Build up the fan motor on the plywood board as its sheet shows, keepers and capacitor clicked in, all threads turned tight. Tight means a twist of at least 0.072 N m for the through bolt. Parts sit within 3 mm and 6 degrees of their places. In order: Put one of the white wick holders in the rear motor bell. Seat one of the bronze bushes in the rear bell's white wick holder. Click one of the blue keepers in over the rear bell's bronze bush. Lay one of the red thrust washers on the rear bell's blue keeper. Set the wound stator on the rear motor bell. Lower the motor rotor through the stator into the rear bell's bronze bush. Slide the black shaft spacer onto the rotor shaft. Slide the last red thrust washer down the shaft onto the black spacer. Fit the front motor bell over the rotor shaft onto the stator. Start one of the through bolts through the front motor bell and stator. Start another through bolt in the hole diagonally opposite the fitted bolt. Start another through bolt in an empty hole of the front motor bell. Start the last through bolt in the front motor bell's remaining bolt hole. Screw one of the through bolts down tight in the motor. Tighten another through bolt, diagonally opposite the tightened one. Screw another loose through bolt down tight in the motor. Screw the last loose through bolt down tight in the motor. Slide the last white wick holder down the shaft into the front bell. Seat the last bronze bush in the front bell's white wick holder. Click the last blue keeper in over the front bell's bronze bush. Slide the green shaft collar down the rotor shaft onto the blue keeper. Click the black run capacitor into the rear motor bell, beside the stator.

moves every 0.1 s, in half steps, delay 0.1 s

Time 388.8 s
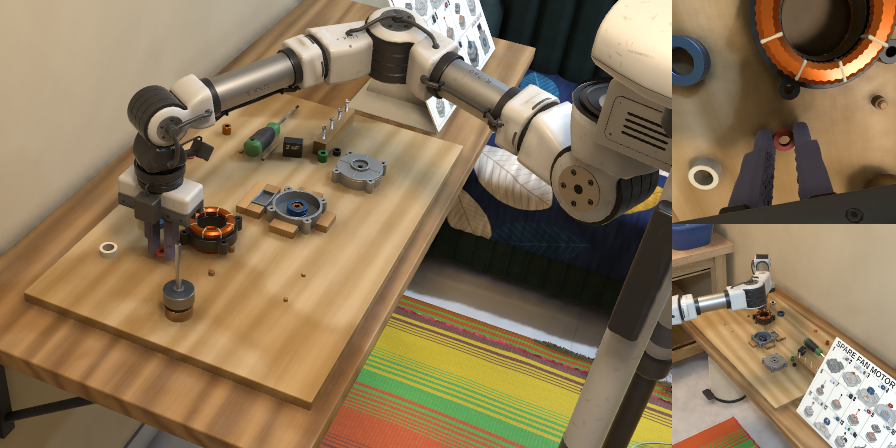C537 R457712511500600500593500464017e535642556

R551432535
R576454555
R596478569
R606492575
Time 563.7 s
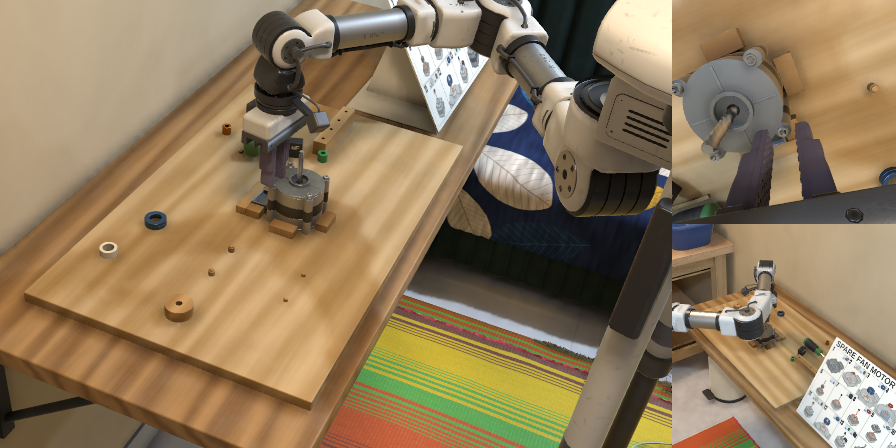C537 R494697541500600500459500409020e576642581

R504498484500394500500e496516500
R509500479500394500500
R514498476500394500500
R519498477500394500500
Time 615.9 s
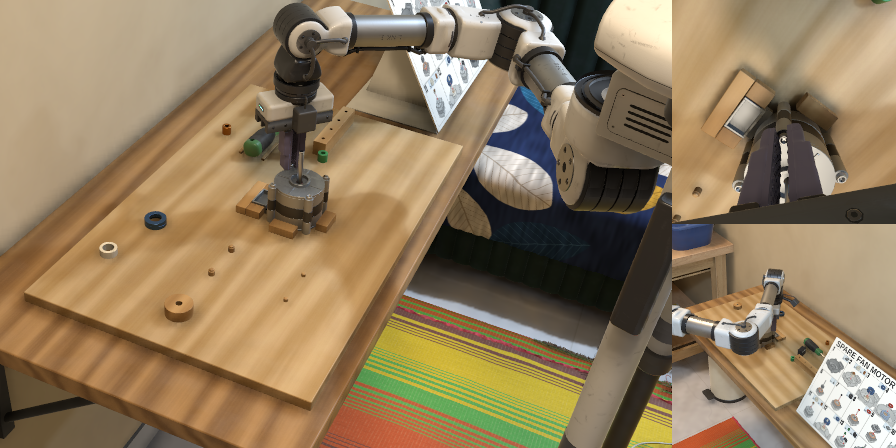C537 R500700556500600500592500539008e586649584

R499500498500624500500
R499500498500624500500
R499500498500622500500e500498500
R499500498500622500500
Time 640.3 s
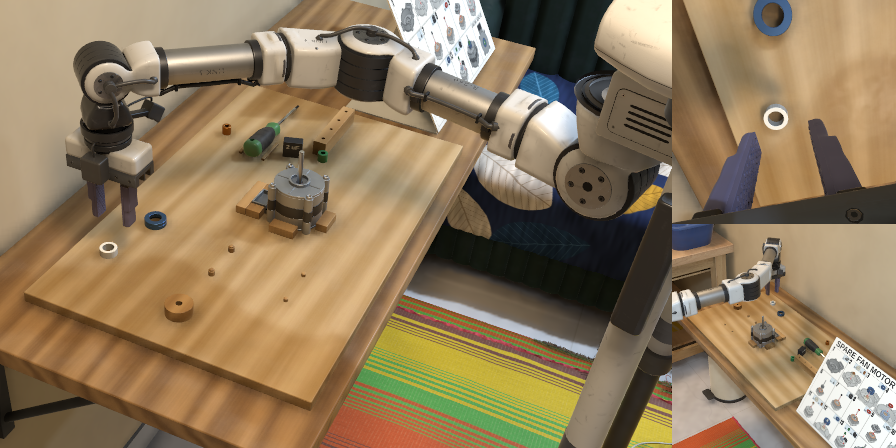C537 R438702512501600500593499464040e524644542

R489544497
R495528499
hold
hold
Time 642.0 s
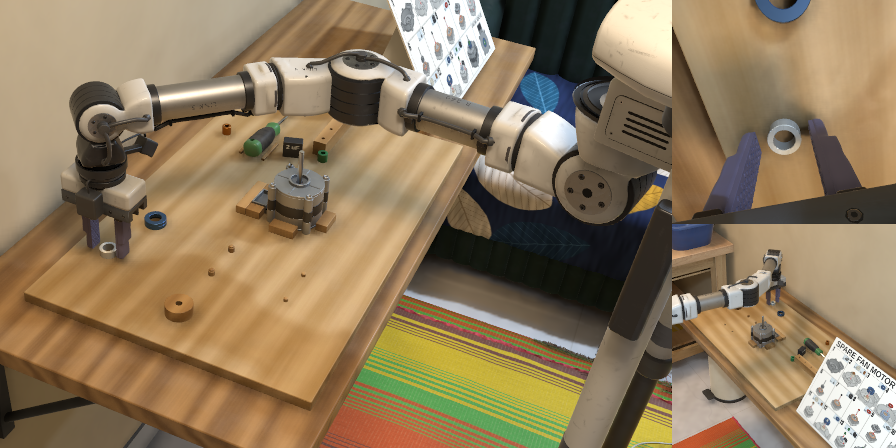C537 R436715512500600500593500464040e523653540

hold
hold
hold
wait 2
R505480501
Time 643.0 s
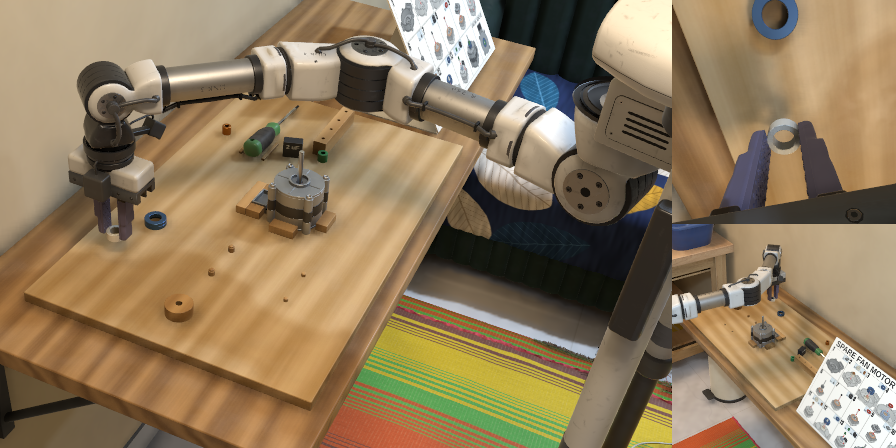C537 R440707514500600500593500464025e525649543

R589450541
R600448549
R603446551
R605446550
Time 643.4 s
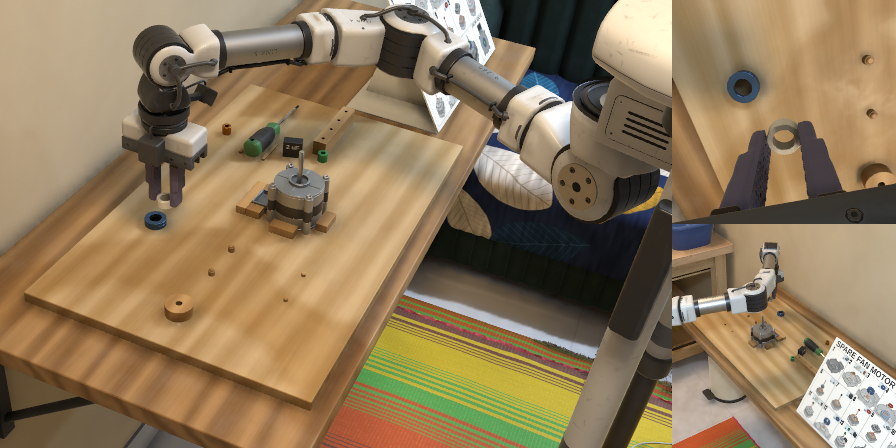C537 R459696523499600501593501464025e539643560

R605446550
R605446550
R605446550
R604446548
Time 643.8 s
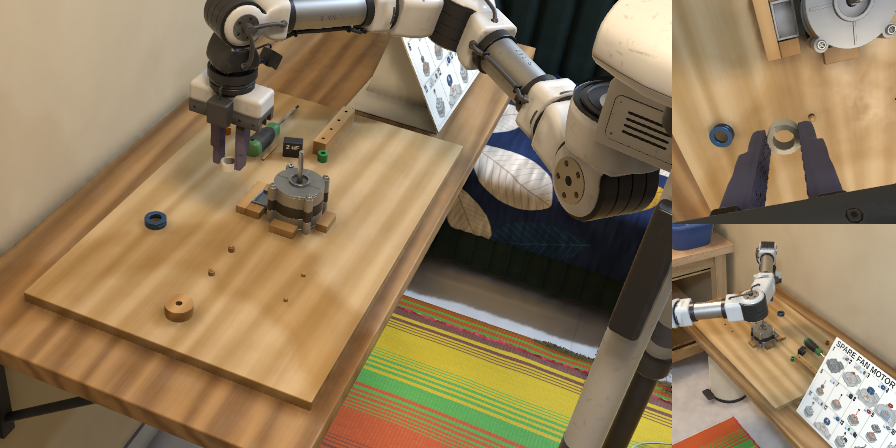C537 R481685534499600500593501464025e559637573

R600448549
R588462544e595466521
R571482535e581468513
R544510521
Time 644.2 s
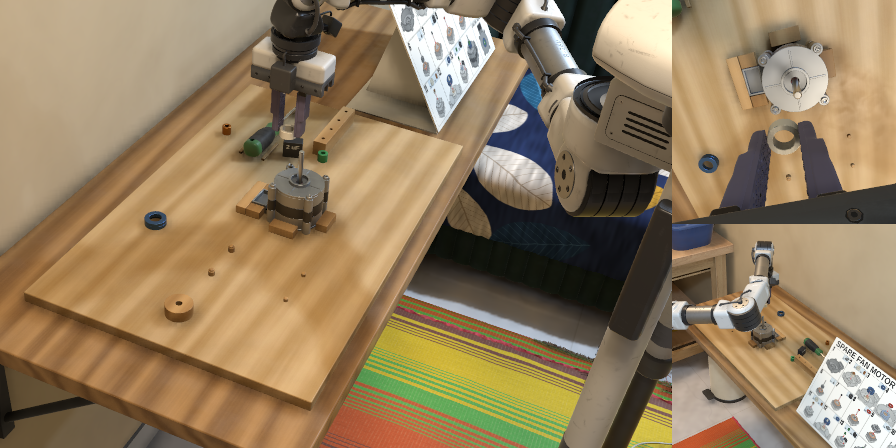C537 R500676543499600501593501464025e580631580

R518536508
R504550502
R498550501
R500548500
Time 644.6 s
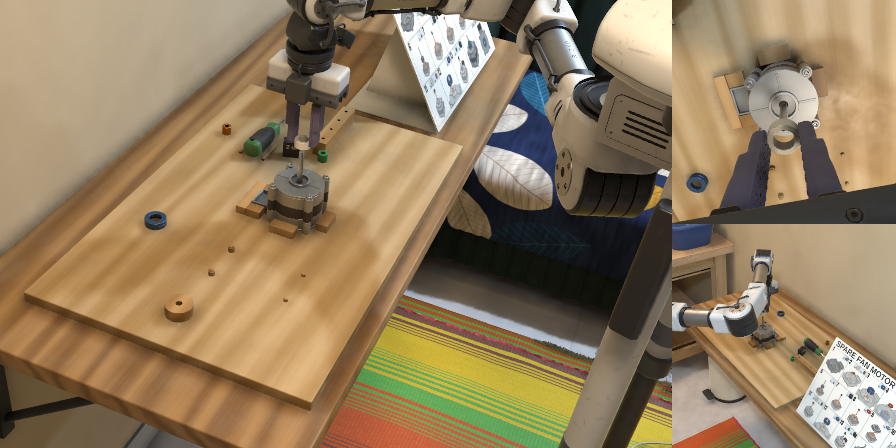C537 R504683545500600500593500464025e587632582

R500548500
R500546500
R500540500
R500526500
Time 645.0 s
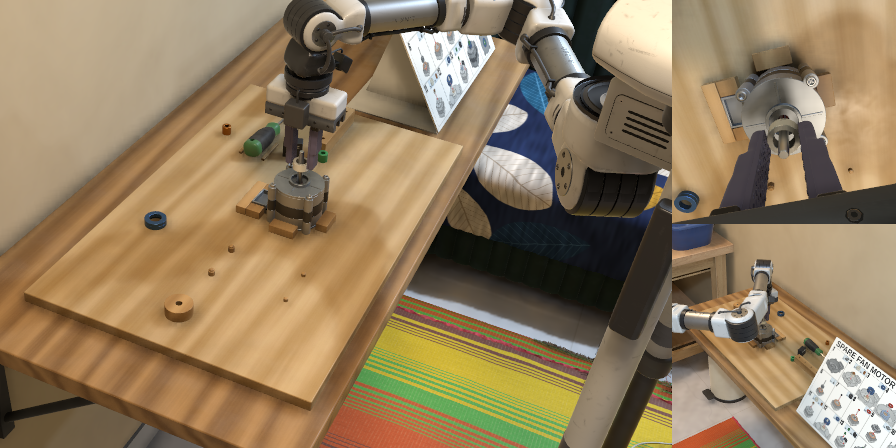C537 R504693545500600500593500464025e587637583

hold
hold
hold
R500504500
R497510499
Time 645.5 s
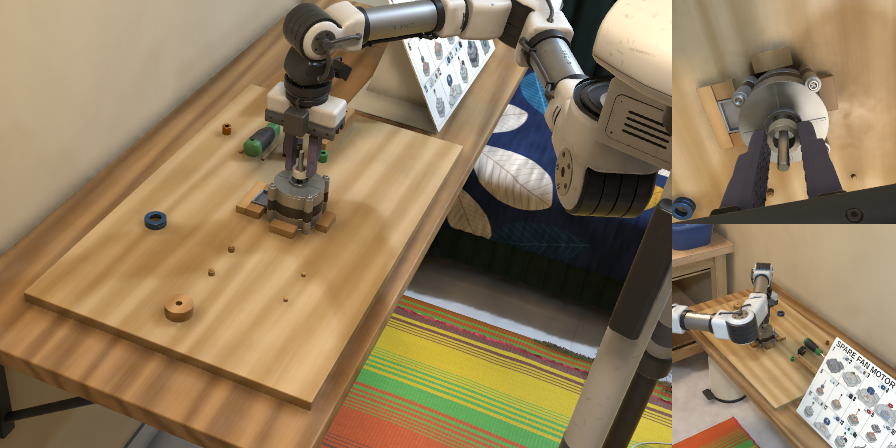C537 R504695545500600500593500464025e587639583

R497512499
R500510500
R500508500
R500508500
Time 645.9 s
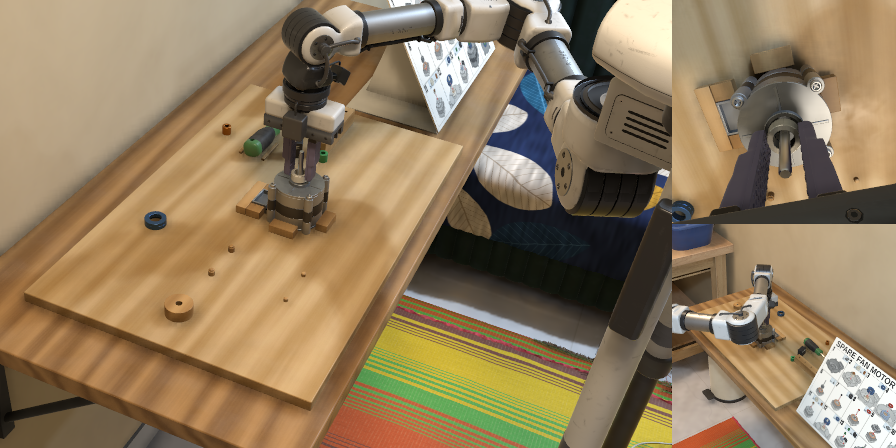C537 R504697545500600500593500464025e587640583

R500508500
hold
hold
R500502500
hold
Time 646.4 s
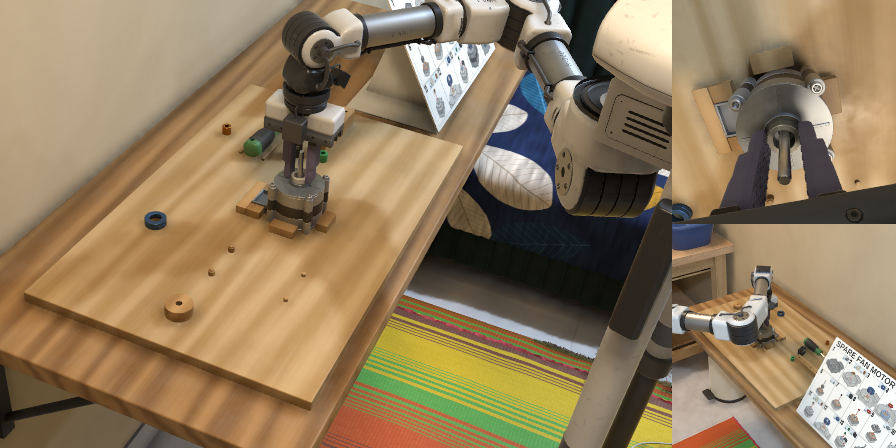C537 R504698545500600500593500464025e587640583

R500502500
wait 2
R500500500500500500510
R500500500500500500509
hold
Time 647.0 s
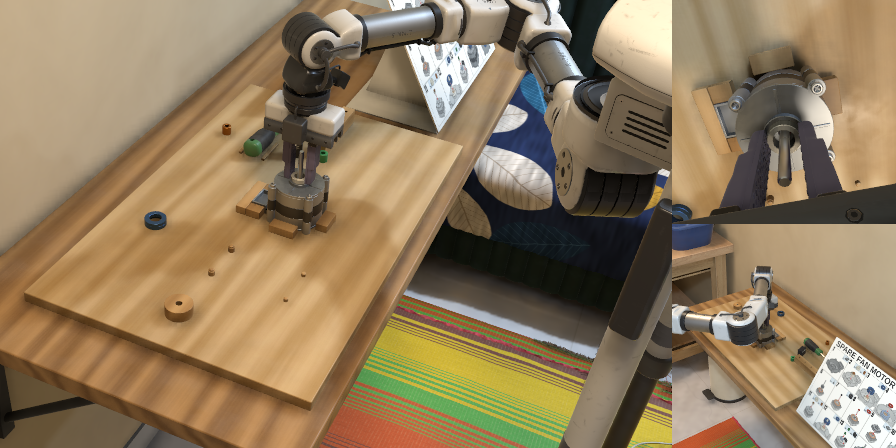C537 R504698545500600500593500464025e587640583

hold
hold
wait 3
R500480500
R500458500
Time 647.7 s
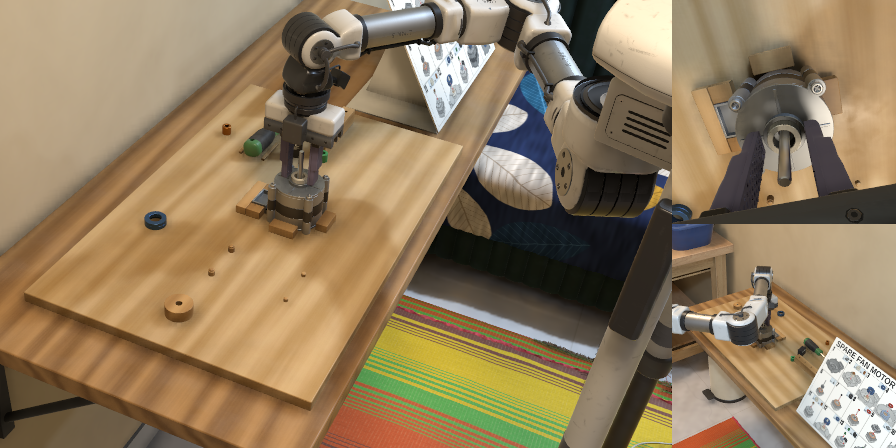C537 R504698545500600500593500464034e587640583

R500440500
R500434500500500500497
R499432503
R493438511
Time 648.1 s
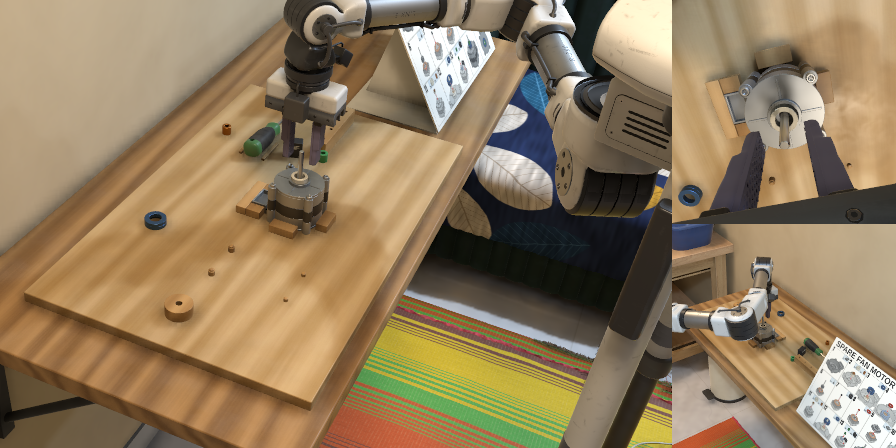C537 R504687545500600500593500464034e587635583

R478456538
R462480566
R449512587
R442534596
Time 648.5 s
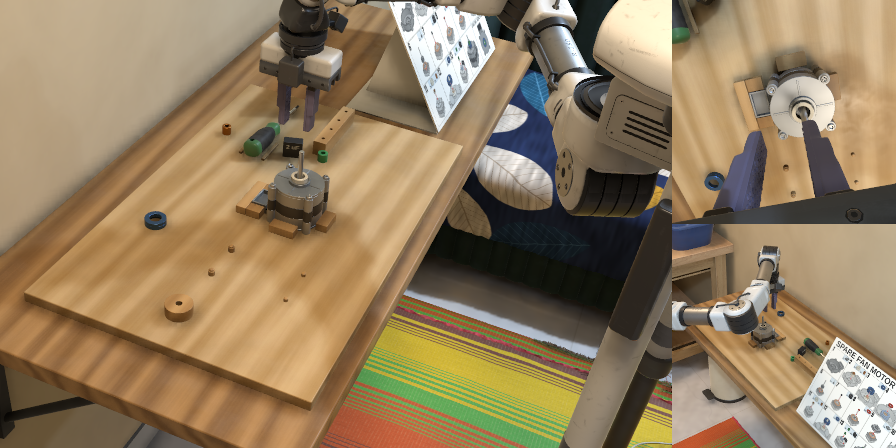C537 R500678553500600500593500464031e585631581

R442544600
R442546600
R442548600
R443548598
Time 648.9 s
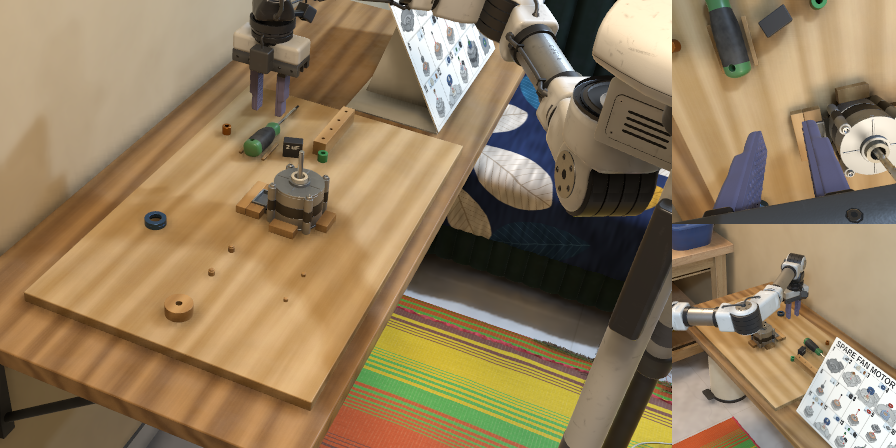C537 R488686573500600499593499464031e578636581

R444546595
R448542590
R457540573
R468536556
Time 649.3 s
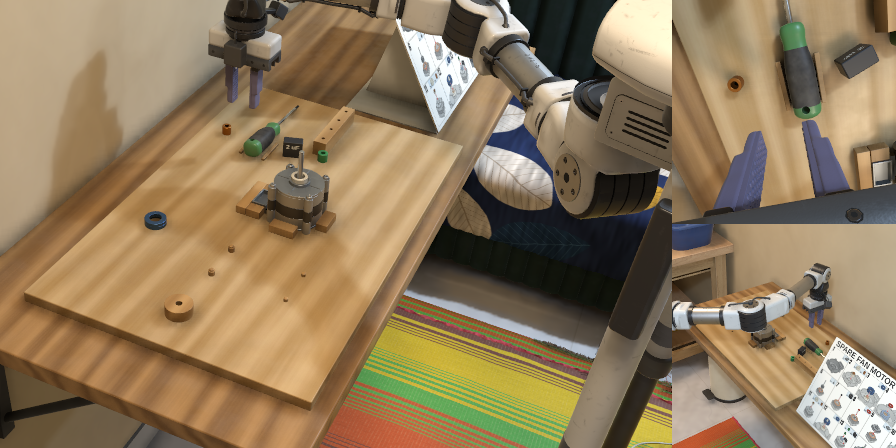C537 R476695593501600499593499464031e565642577

R476536539
R485540527
R490542515
R495540507
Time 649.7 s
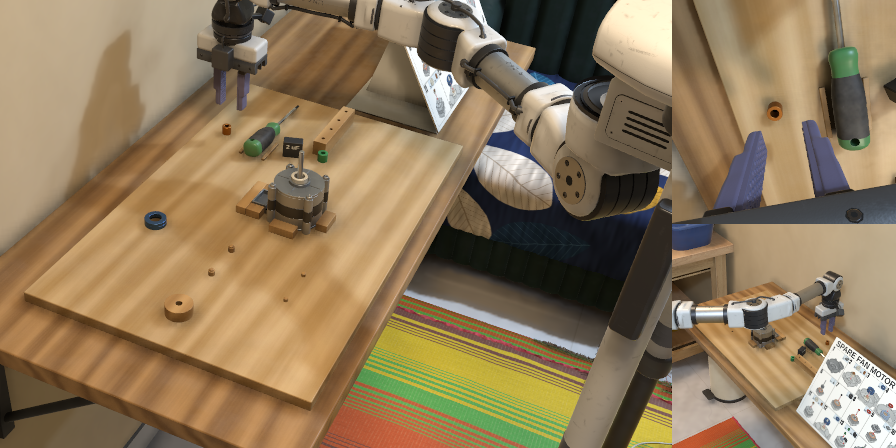C537 R471703602500600500593500464031e557646573

R498526504
hold
hold
R500500500
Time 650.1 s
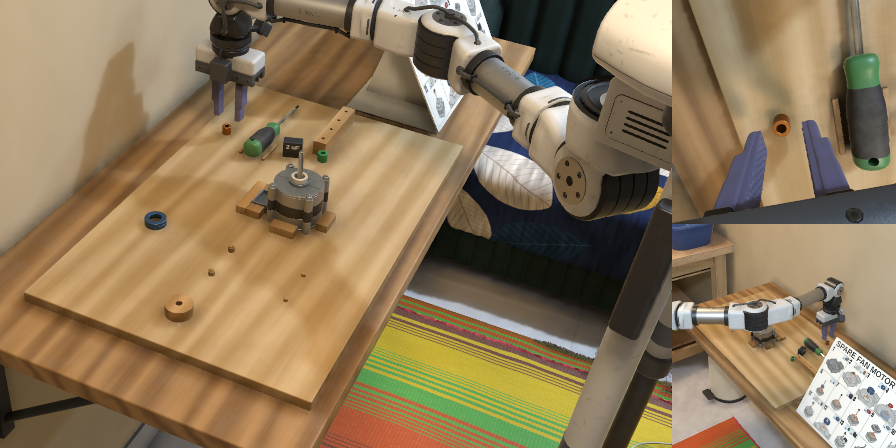C537 R470708603500600500593500464031e556649573

R498502501
R497512499
R496524498
R497528499
R497524499
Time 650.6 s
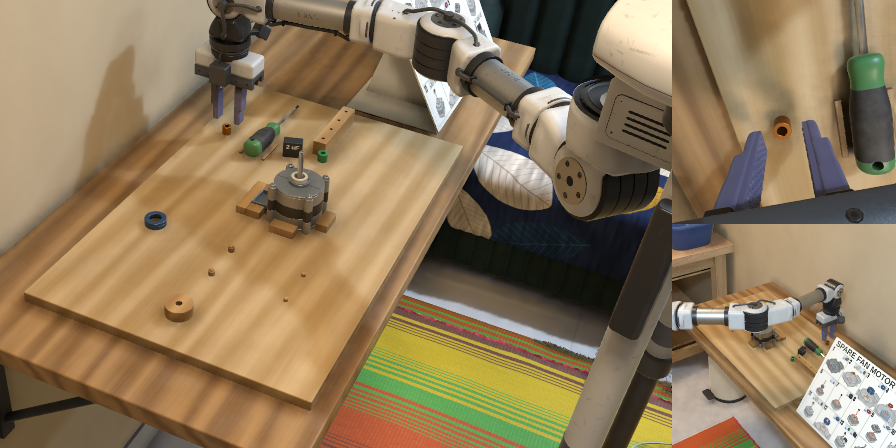C537 R470711603500600500593500464031e555650573

R499514498
hold
R500500500
R501500502500500500470
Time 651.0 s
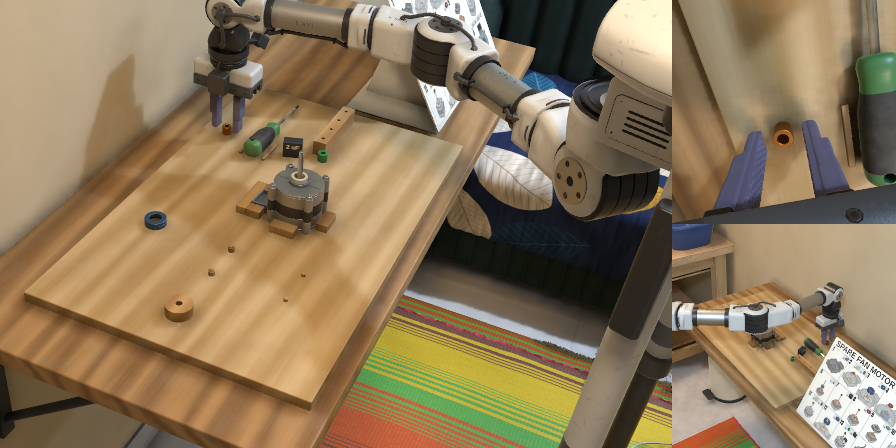C537 R469714603500600500593500464031e555652573

R500500500
hold
hold
hold
hold
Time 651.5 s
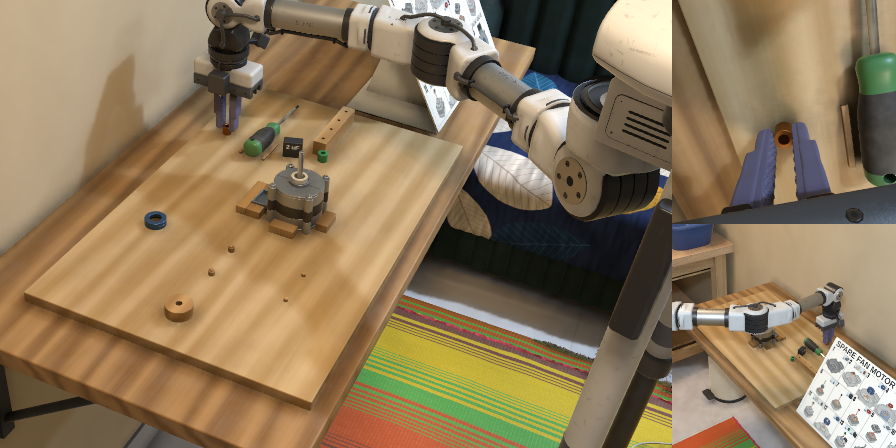C537 R469714603500600500593500464015e555652573

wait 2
R501478497
R505456493
R515442478
R525440460
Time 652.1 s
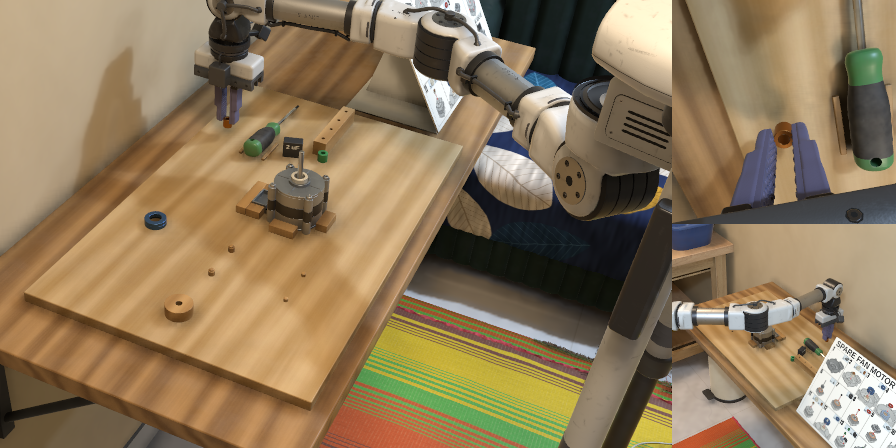C537 R470708601500600500593500464015e556650573

R537438437
R546436420
R554436409
R556440405e558474517
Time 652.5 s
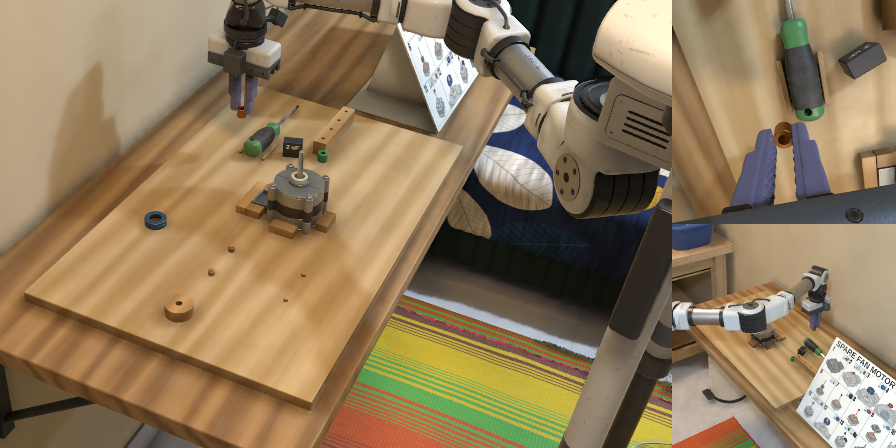C537 R478695588499600501593501464015e567642578

R558442404e551474512
R556442405
R555440403
R556442405
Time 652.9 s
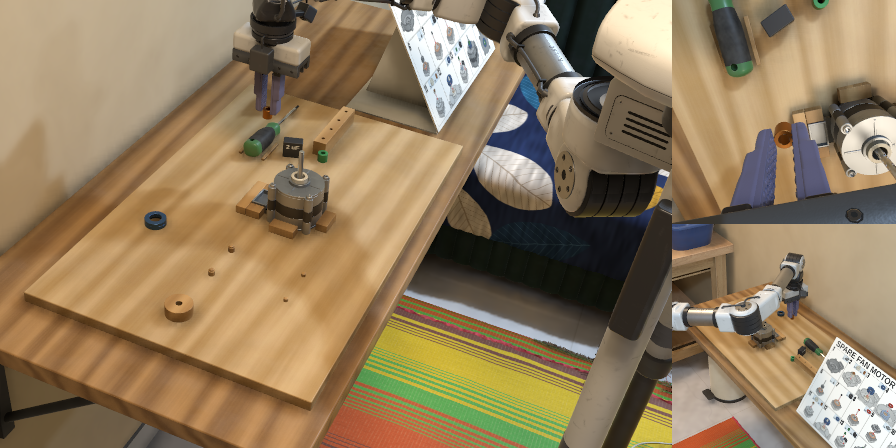C537 R491683568499600501593501464015e579636581

R551448413
R546458423
R536478438
R525500455
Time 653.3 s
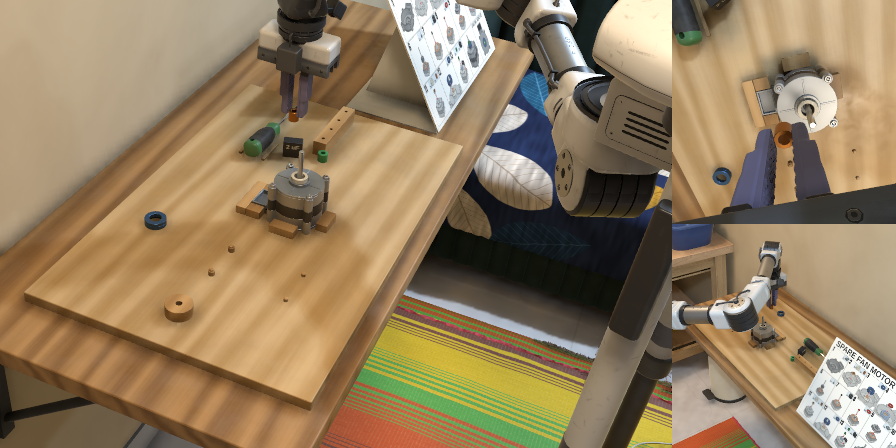C537 R501673550500600501593501464015e585629581

R515520473
R508532486
R503524494
R501510497
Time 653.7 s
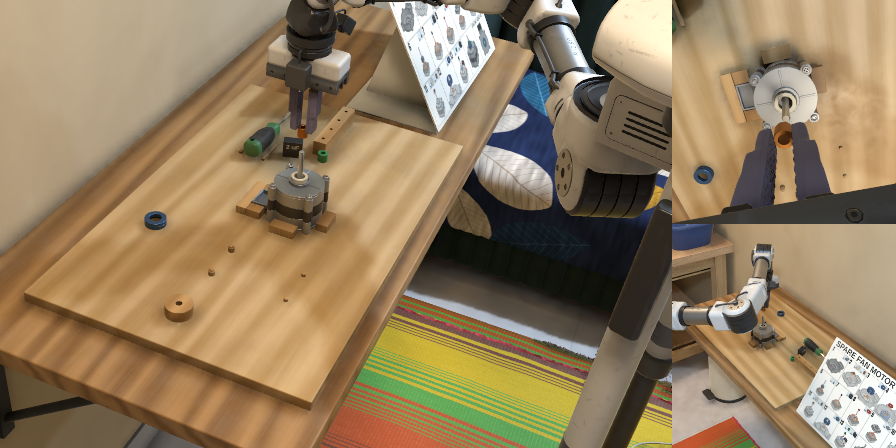C537 R504677545500600500593500464015e587629581

hold
hold
R500512500
R500526500
R500528500
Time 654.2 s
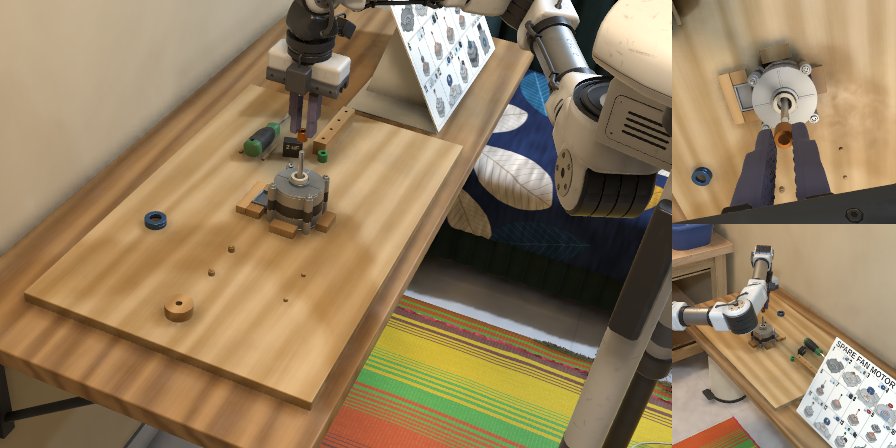C537 R504678545500600500593500464015e587630582

R501520502
R501514502
R500510500
hold
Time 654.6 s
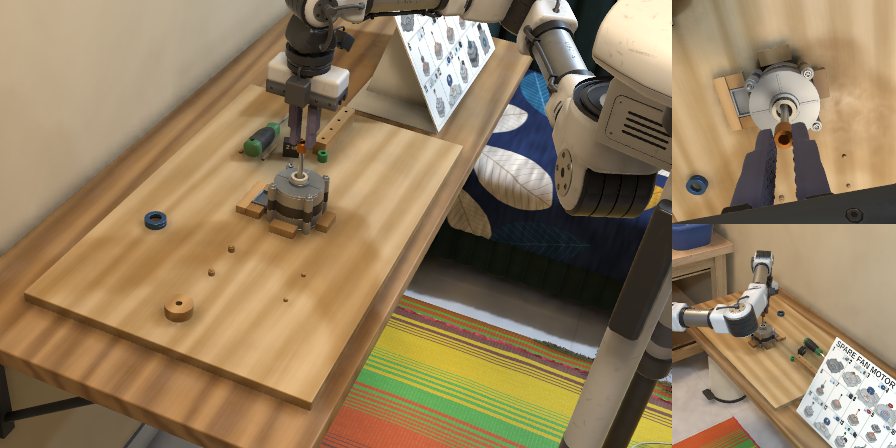C537 R504683545500600500593500464015e587633582

R500502500
hold
hold
R500518500
R500534500
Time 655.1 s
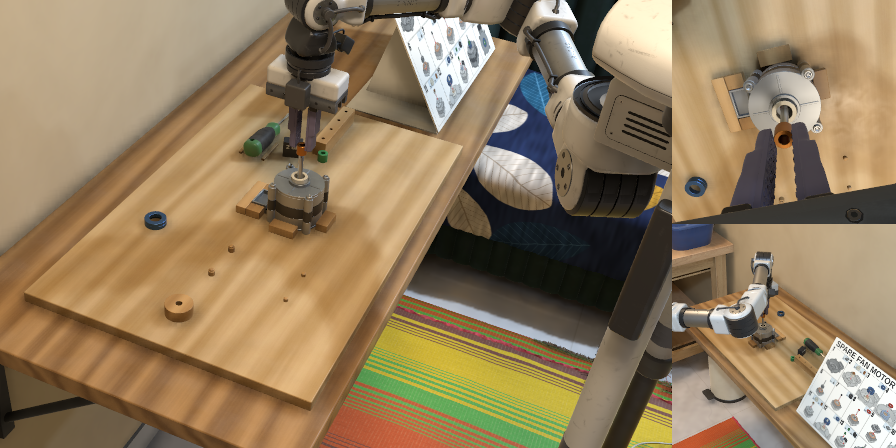C537 R504684545500600500593500464015e587633582

R500542500
R500540500
R500530500
R500518500
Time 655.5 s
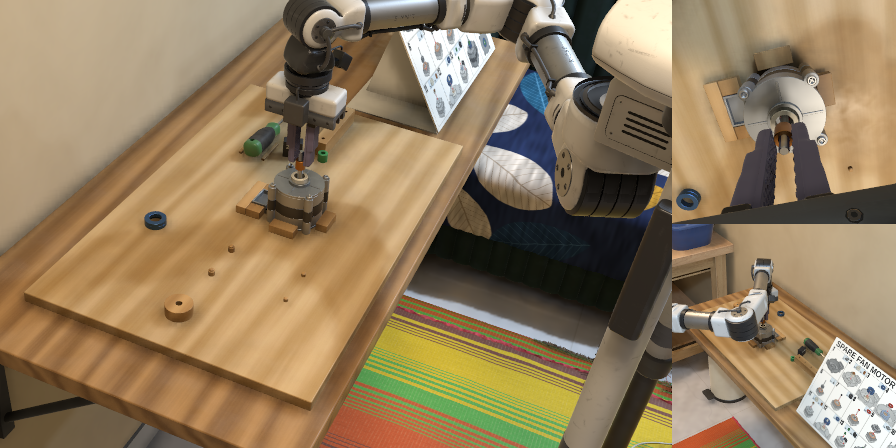C537 R504692545500600500593500464015e587637583

R500512500
R500510500
hold
hold
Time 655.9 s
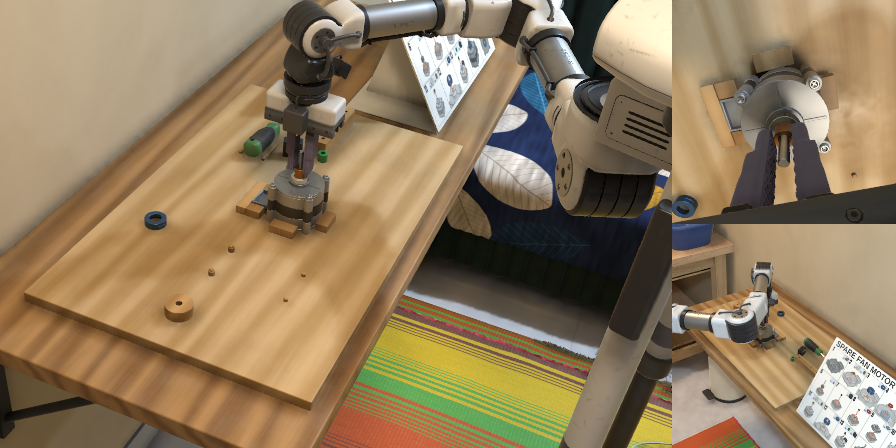C537 R504694545500600501593500464015e587638583

hold
R502502499
R502498499
hold
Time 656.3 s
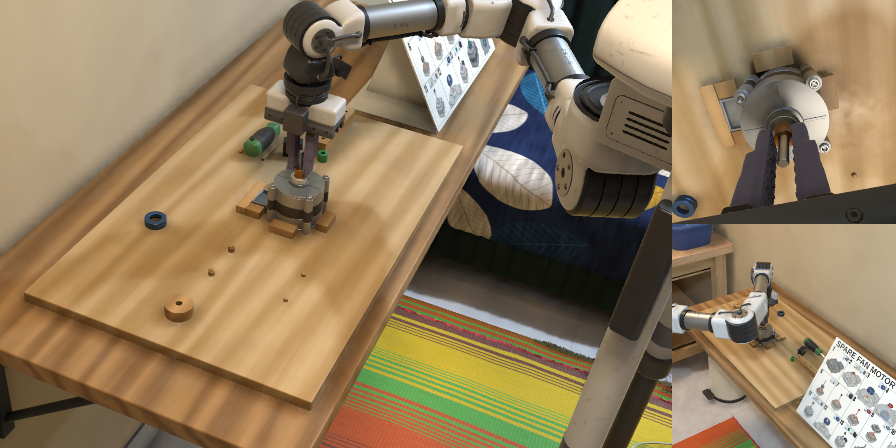C537 R504694545500600500593500464015e587638583

R502500499
hold
R501502502
R499502503
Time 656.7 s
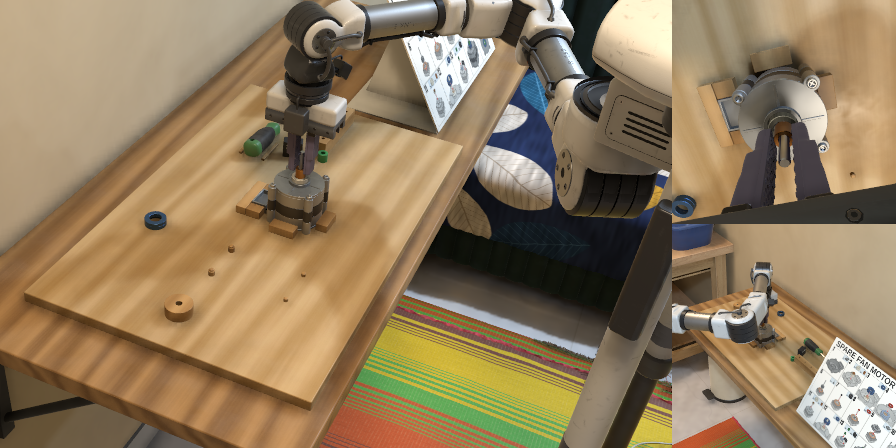C537 R504694545500600500593500464015e587638583

R498502501
hold
R499504498
R500504500
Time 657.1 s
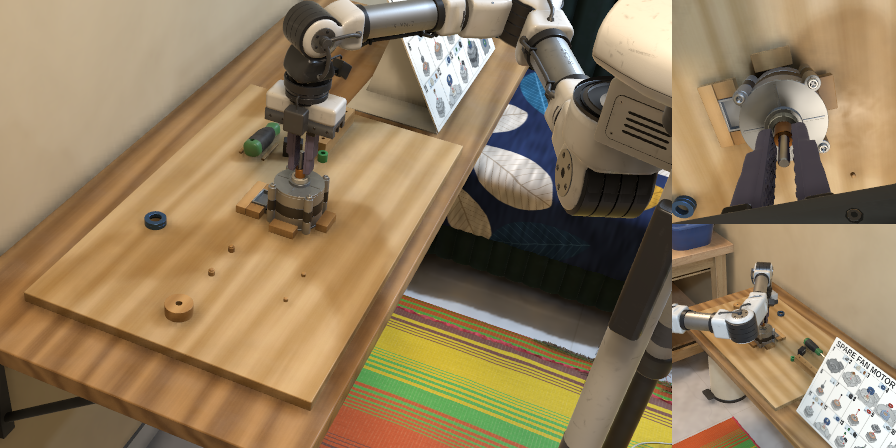C537 R504694545500600500593500464015e587638583

R500504500
hold
hold
hold
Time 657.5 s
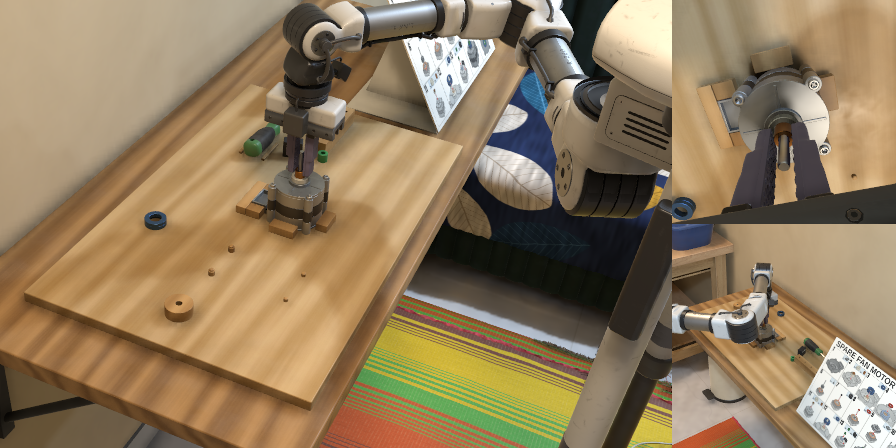C537 R504695545500600500593500464015e587638583

R500504500
R500506500
R500508500
R500508500
R500506500
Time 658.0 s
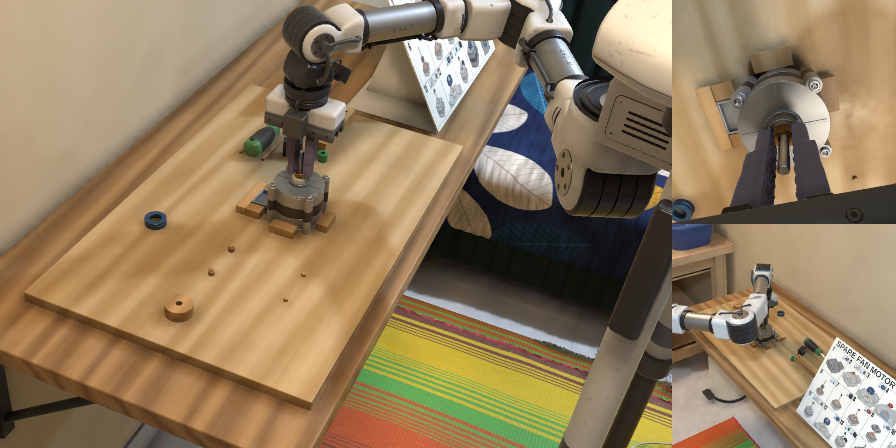C537 R504696545500600500593500464015e587639583

hold
hold
hold
R500500500500500500510
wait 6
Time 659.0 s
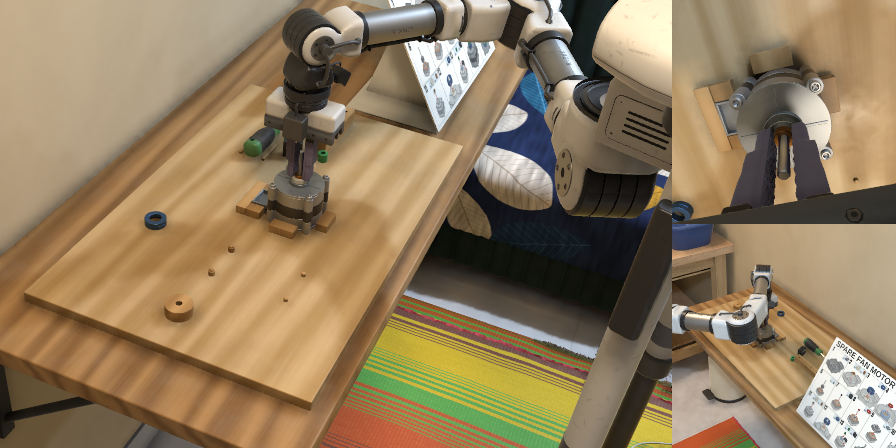C537 R504697545500600500593500464015e587639583

hold
hold
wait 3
R500480500
R500458500
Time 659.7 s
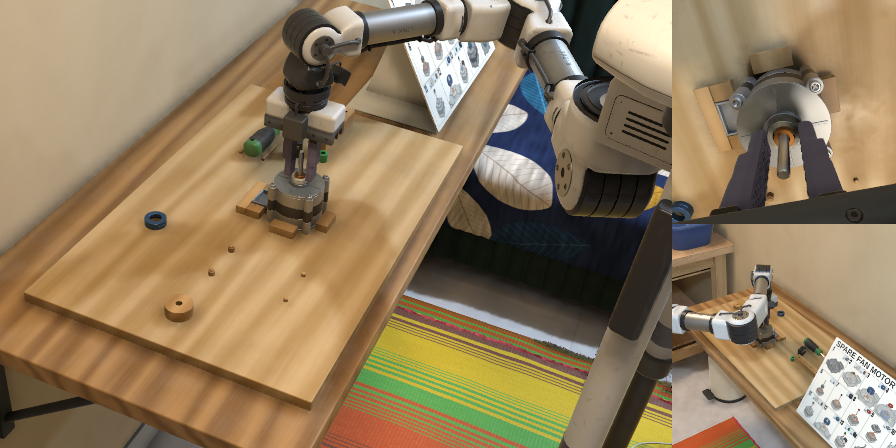C537 R504697545500600500593500464025e587639583

R500440500
R500434500500500500524
R492434498
R478440494
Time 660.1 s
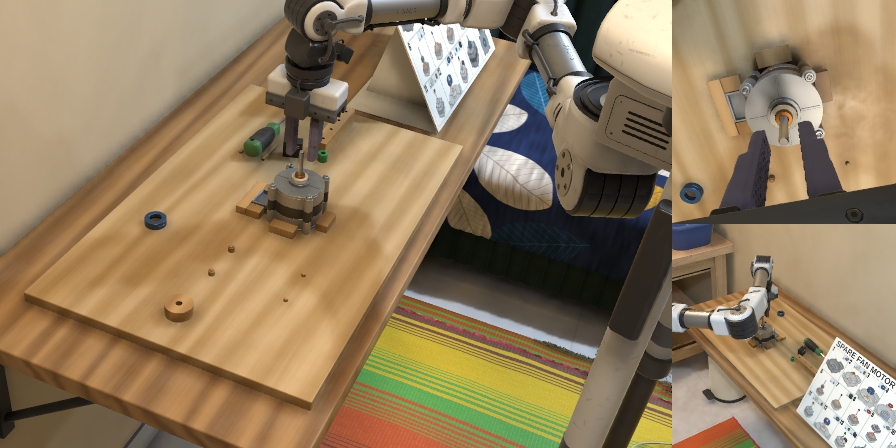C537 R504686545500600500593500464025e587634582

R446466487
R416496482
R398528476
R394546476500502500500
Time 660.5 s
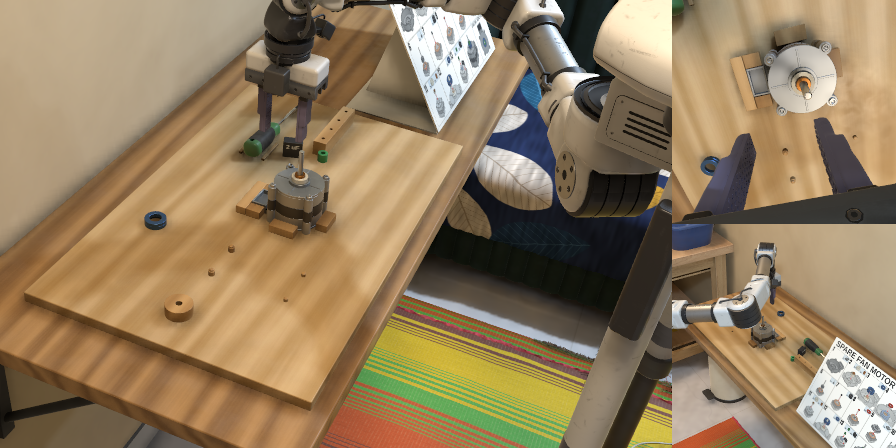C537 R494678543500600500593500464049e576630579

R394556476
R394558476
R395558475
R401556476
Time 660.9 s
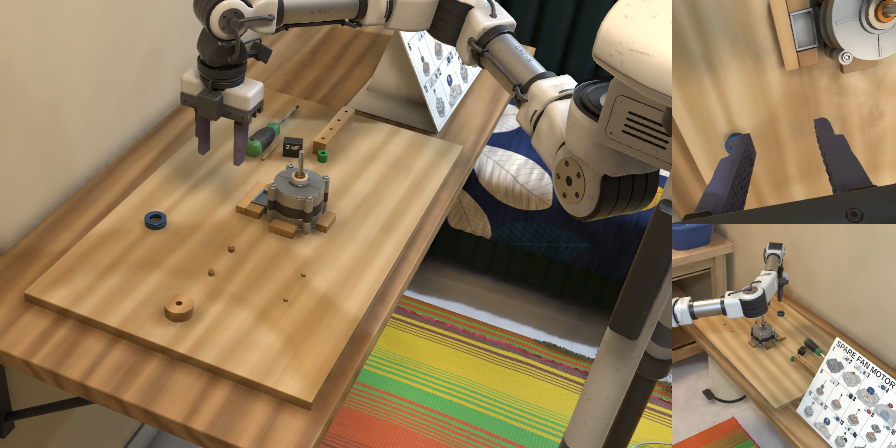C537 R472689538501600500593499463049e555635571

R418550483
R439546487
R458542492
R473542493
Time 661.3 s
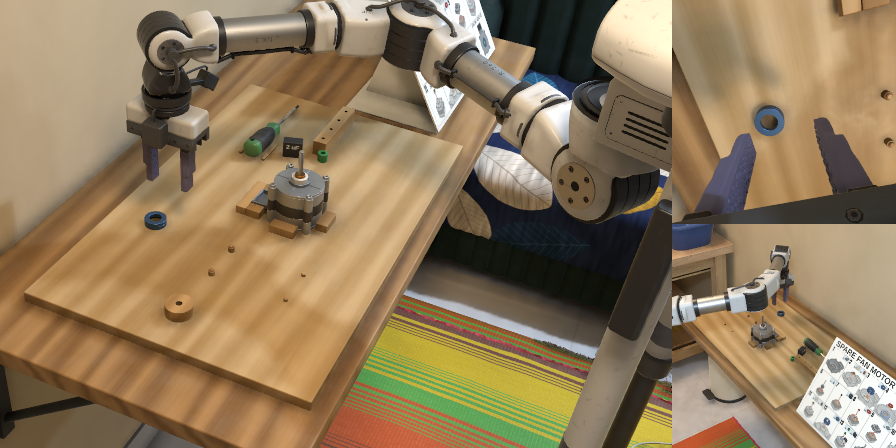C537 R454699533501600500593499463049e540641561

R485542497
R490540499
R496526500
R500510500
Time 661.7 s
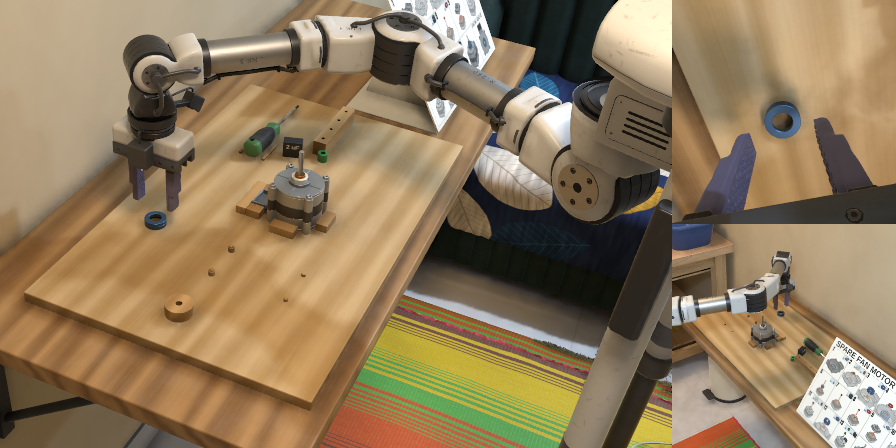C537 R450708532501600500593499463049e537646558

hold
hold
R500516500
R500530500
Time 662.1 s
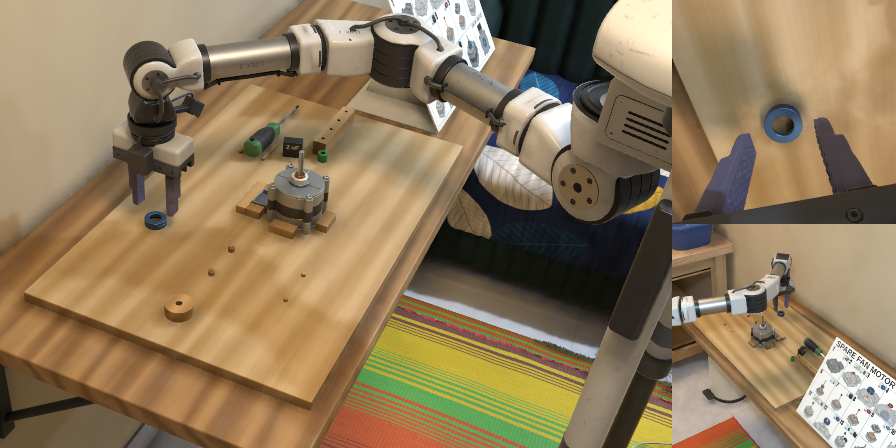C537 R450709532500600500593500463049e537646558

R500536500
R498530501
R500518500
R500506500
